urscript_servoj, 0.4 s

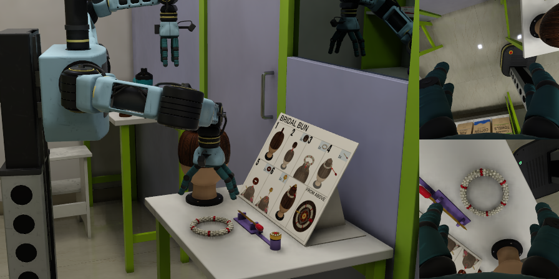R joints 87 42 -104 116 81 -76 -83, 394 -118 106, -1 1 -100, -93 37 1, 112, tips 19 -73 127, 19 74 127, -19 74 127, -19 -74 127. L joints 24 125 -3 113 -51 97 -73, 329 395 409, 0 0 -100, 0 -100 0, 112, tips 19 66 131, 19 -66 131, -19 -66 131, -19 66 131. Torso joints 653. Base. Camera 178 -1694 665, 13 96 -25, 99 -14 0
servoj([1.5205, 0.7292, -1.8193, 2.0205, 1.4196, -1.3261, -1.4520]) # right
rq_move(0) # right
set_thumb([0.019, -0.073, 0.127]) # right
set_index([0.019, 0.074, 0.127]) # right
set_middle([-0.019, 0.074, 0.127]) # right
set_ring([-0.019, -0.074, 0.127]) # right
servoj([0.4107, 2.1829, -0.0551, 1.9709, -0.8877, 1.6941, -1.2743]) # left
rq_move(0) # left
set_thumb([0.019, 0.066, 0.131]) # left
set_index([0.019, -0.066, 0.131]) # left
set_middle([-0.019, -0.066, 0.131]) # left
set_ring([-0.019, 0.066, 0.131]) # left
set_torso([0.653])
set_base([0.000, 0.000, 0.0000])

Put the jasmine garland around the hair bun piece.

servoj([1.4576, 0.7832, -1.8744, 2.0119, 1.3241, -1.2619, -1.4960]) # right
set_middle([-0.019, 0.073, 0.127]) # right
servoj([0.4095, 2.1833, -0.0547, 1.9707, -0.8882, 1.6940, -1.2743]) # left
